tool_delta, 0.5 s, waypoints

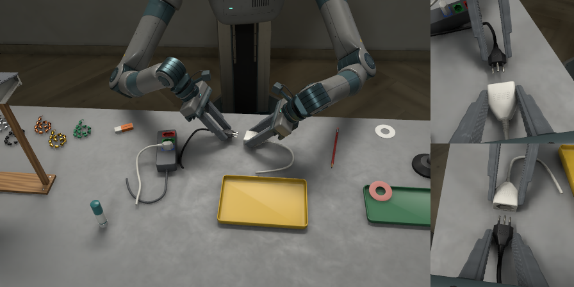R -30 952 970, 57 81 -17, -29 0 -96, 34. L 56 957 945, -64 74 20, 29 0 96, 45. Camera 979, -5 72 69, 100 6 0

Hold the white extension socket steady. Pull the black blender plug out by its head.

R539519463500500500466 L500500500500500500490
